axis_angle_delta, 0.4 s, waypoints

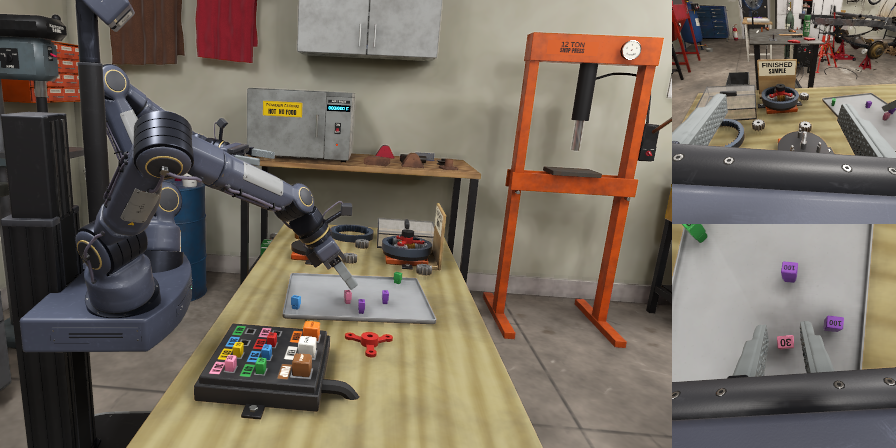R 572 -205 60, 59 7 -80, 12 -99 0, 31. L 361 272 265, 94 -34 -7, -35 -94 -6, 110. Base. Camera 411 -1292 472, 11 96 -25, 99 -10 5

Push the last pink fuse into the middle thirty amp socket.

right position: -0.1 0.0 -2.8; rotation: 0.02 0.26 0.96 0.5
left position: 0.0 0.0 0.0; rotation: -0.22 -0.97 -0.07 0.1
